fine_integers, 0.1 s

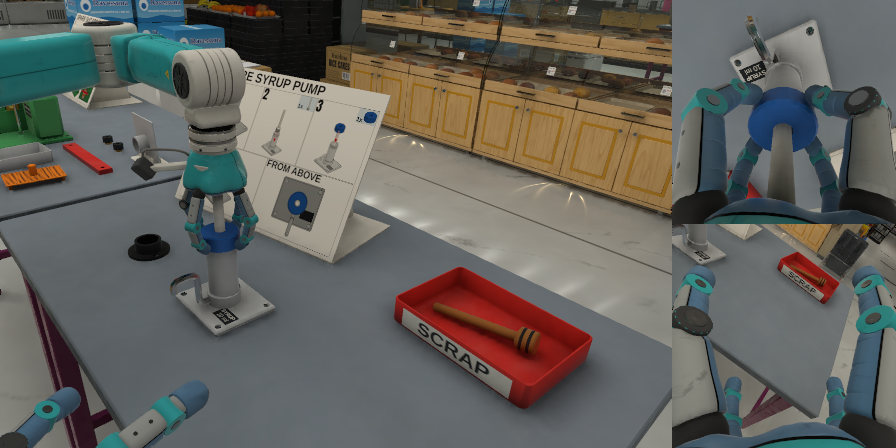R 390 -117 184, 53 80 -30, 72 -61 -34, 126, tips 0 -73 123, 72 0 123, 0 72 123, -72 0 123. L 387 321 116, 0 0 -100, -86 52 0, 51, tips 0 31 123, 32 0 123, 0 -33 123, -32 0 123. Base. Camera 472 -319 453, 11 89 -45, 99 -10 4
38960,-11746,18417,-19703,-6353,-11854,12610,0,-7254,12322,7237,0,12328,0,7238,12328,-7236,0,12328,38694,32053,11623,15409,-27344,54,5059,0,3142,12257,3205,0,12317,0,-3258,12298,-3199,0,12272,0,0,0

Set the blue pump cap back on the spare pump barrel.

38969,-11717,18434,-19700,-6362,-11863,12610,0,-7253,12323,7235,0,12329,0,7235,12329,-7235,0,12329,38654,32030,11493,17011,-26294,-113,5638,0,3542,12256,3505,0,12217,0,-3558,12198,-3499,0,12272,0,2,-1
